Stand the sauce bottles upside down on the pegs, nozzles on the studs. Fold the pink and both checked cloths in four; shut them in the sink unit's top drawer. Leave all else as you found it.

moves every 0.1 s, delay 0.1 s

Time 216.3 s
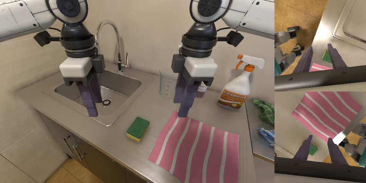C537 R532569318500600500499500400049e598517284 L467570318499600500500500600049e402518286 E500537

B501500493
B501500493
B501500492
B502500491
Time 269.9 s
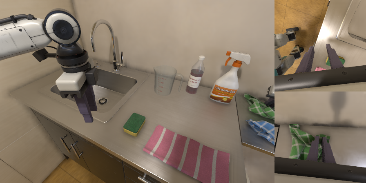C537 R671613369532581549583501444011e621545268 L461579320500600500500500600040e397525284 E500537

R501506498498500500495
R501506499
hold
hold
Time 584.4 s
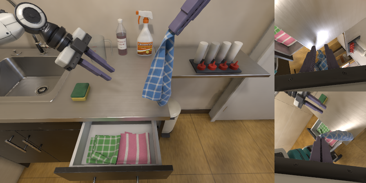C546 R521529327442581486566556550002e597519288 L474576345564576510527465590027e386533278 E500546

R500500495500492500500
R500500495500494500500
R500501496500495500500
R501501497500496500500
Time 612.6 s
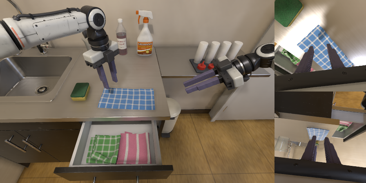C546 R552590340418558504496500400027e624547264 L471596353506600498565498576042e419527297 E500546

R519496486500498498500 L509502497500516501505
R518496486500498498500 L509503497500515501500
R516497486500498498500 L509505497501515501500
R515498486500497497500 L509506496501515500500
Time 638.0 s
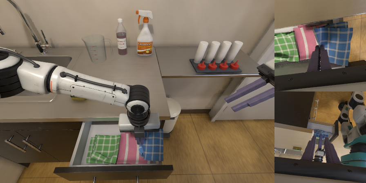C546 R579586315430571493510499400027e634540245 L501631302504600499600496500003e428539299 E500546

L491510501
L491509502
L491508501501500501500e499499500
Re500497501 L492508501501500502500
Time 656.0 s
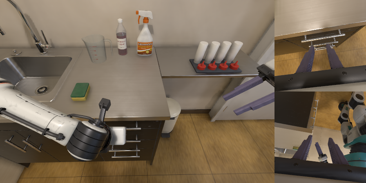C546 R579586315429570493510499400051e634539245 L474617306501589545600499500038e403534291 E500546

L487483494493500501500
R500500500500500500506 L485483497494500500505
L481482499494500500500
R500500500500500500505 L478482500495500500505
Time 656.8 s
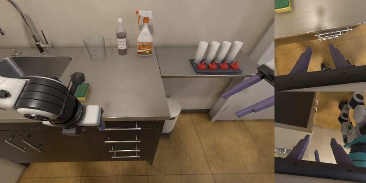C546 R579586315429570493510499400068e634539245 L456601304501596529600499500057e383523274 E500546

L475481503495500500500
L475482503495500500504
L475482503496500501500
L476483502496500501503
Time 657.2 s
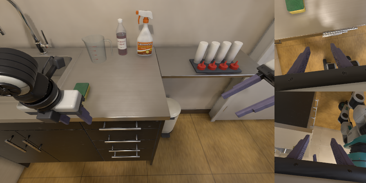C546 R579586315429570493510499400068e634539245 L446594306501597523600499500066e375521263 E500546

L480485502496500500500
L484489502497500500500
L489492501
L493495501499499501500
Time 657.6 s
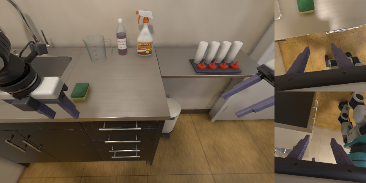C546 R579586315429570493510499400068e634539245 L438588306501598519600499499069e371522257 E500546

L496498501
hold
hold
hold
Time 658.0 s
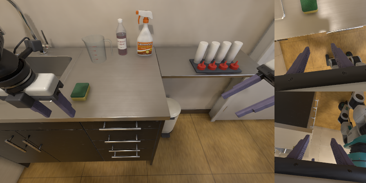C546 R579586315429570493510499401068e634539245 L437587307500598518600500500069e371522257 E500546

hold
hold
hold
L500500499
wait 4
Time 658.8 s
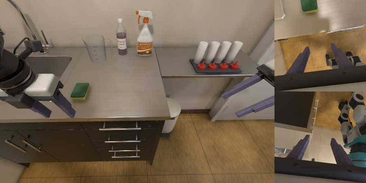C546 R579586315429570493510499401068e634539245 L437587306500598518600500500069e371522257 E500546

hold
hold
hold
hold
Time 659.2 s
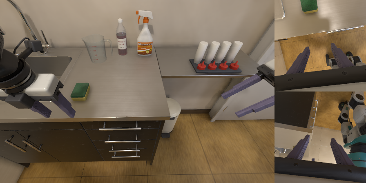C546 R579586315429570493510499401068e634539245 L437587306500598518600500500069e371522257 E500546

hold
hold
hold
hold
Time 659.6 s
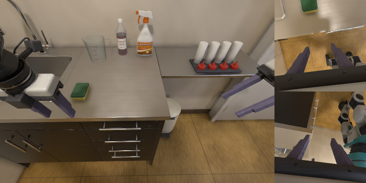C546 R579586315429570493510499401068e634539245 L437587306500598518600500500069e371522257 E500546

done
